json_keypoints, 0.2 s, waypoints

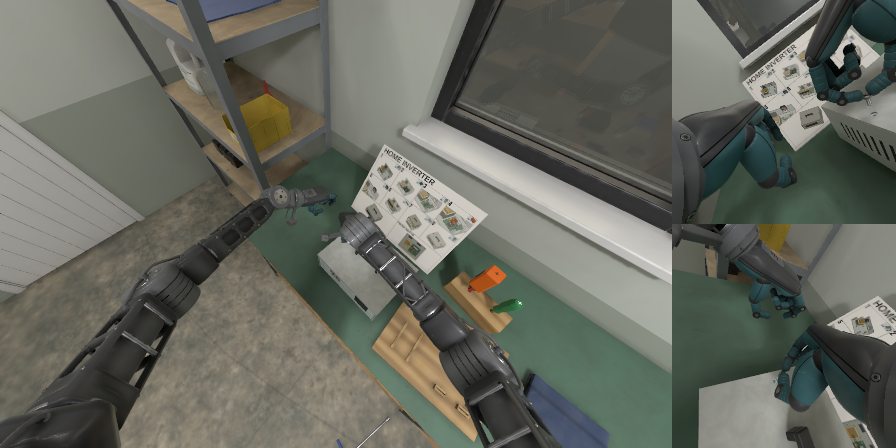R 592 62 146, -5 6 -100, 97 22 -4, 0, tips 18 35 107, 19 54 108, 7 44 66, -10 42 59. L 695 144 139, 23 -25 -94, -62 71 -34, 14, tips 17 -26 106, 17 -68 107, 6 -43 74, -10 -40 66. Base. Head 11 59. Camera 227 13 827, 51 10 -86, 20 -98 0
{"right": {"points": [597.9, 55.2, 265.9, 582.1, 60.0, 146.6, 601.5, 64.5, 145.9], "thumb": [17.5, 35.5, 106.6], "index": [19.3, 54.1, 107.8], "middle": [6.7, 44.4, 66.3], "ring": [-9.9, 41.7, 59.1]}, "left": {"points": [668.1, 174.4, 251.4, 684.5, 156.0, 132.7, 705.9, 131.6, 144.5], "thumb": [17.1, -26.1, 106.1], "index": [17.3, -67.7, 107.3], "middle": [6.2, -43.3, 74.2], "ring": [-9.9, -40.1, 65.7]}, "base": [0.0, 0.0, 0.000], "head": [0.199, 1.028]}

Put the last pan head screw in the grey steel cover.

{"right": {"points": [597.9, 55.2, 259.9, 582.1, 60.0, 140.6, 601.5, 64.5, 139.9], "thumb": [17.7, 38.6, 105.3], "index": [19.8, 51.3, 106.0], "middle": [6.7, 44.5, 65.7], "ring": [-9.9, 42.5, 58.5]}, "left": {"points": [668.3, 174.4, 251.6, 684.7, 156.1, 133.0, 706.1, 131.8, 144.7], "thumb": [16.7, -26.2, 106.2], "index": [16.8, -68.2, 107.1], "middle": [6.1, -43.4, 74.3], "ring": [-9.8, -40.2, 65.3]}, "base": [0.1, -0.1, 0.000], "head": [0.200, 1.028]}
